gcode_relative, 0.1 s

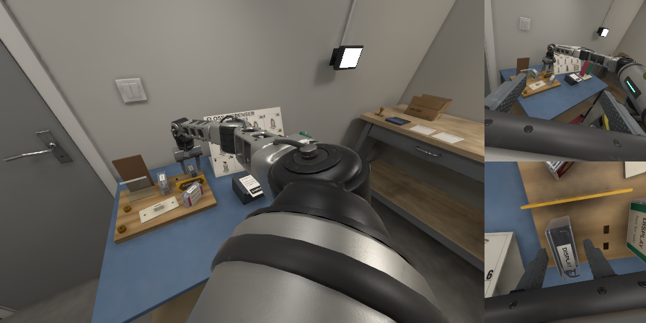R 524 -510 83, 1 0 -100, 57 82 0, 54. L 375 247 496, 7 -98 -16, -99 -8 7, 110. Base. Head -66 37. Camera 76 -79 557, 33 -73 -60, -91 -41 0

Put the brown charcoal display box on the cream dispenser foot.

T1 G91 G1 X0.0 Y0.0 Z0.0 A0.0 B0.0 C0.0 S52.2
